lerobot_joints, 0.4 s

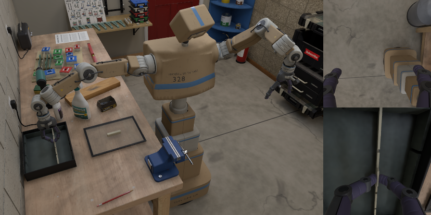R joints -26 106 -47 40 -18 65 -7, 145 -801 930, 11 6 -99, -4 100 6, 0, tips 0 -7 145, 0 7 146. L joints 142 20 -146 68 -82 55 -153, 439 357 1149, 0 0 -100, 0 -100 0, 126, tips 0 75 146, 0 -74 147. Torso joints 501. Base. Camera 1260 -655 1965, -72 30 -63, 37 93 2
{"right_j1.pos": -25.8, "right_j2.pos": 105.7, "right_j3.pos": -47.4, "right_j4.pos": 40.0, "right_j5.pos": -17.9, "right_j6.pos": 65.4, "right_j7.pos": -7.1, "right_grip.pos": 0, "right_thumb_x.pos": 0.0, "right_thumb_y.pos": -6.7, "right_thumb_z.pos": 145.2, "right_index_x.pos": 0.0, "right_index_y.pos": 7.2, "right_index_z.pos": 146.1, "left_j1.pos": 142.3, "left_j2.pos": 19.8, "left_j3.pos": -146.3, "left_j4.pos": 68.0, "left_j5.pos": -82.5, "left_j6.pos": 55.2, "left_j7.pos": -152.8, "left_grip.pos": 100, "left_thumb_x.pos": 0.0, "left_thumb_y.pos": 74.5, "left_thumb_z.pos": 146.0, "left_index_x.pos": 0.0, "left_index_y.pos": -74.1, "left_index_z.pos": 146.5, "t1.pos": 500.8, "forward.pos": 0.0, "left.pos": 0.0, "turn_left.pos": 0.0}

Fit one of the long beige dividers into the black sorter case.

{"right_j1.pos": -26.0, "right_j2.pos": 105.6, "right_j3.pos": -47.3, "right_j4.pos": 39.8, "right_j5.pos": -17.7, "right_j6.pos": 65.5, "right_j7.pos": -7.1, "right_grip.pos": 4, "right_thumb_x.pos": 0.0, "right_thumb_y.pos": -11.8, "right_thumb_z.pos": 145.7, "right_index_x.pos": 0.0, "right_index_y.pos": 11.9, "right_index_z.pos": 146.6, "left_j1.pos": 142.3, "left_j2.pos": 19.7, "left_j3.pos": -146.3, "left_j4.pos": 68.0, "left_j5.pos": -82.5, "left_j6.pos": 55.2, "left_j7.pos": -152.8, "left_grip.pos": 100, "left_thumb_x.pos": 0.0, "left_thumb_y.pos": 74.5, "left_thumb_z.pos": 146.0, "left_index_x.pos": 0.0, "left_index_y.pos": -74.1, "left_index_z.pos": 146.5, "t1.pos": 500.7, "forward.pos": 0.0, "left.pos": 0.0, "turn_left.pos": 0.0}
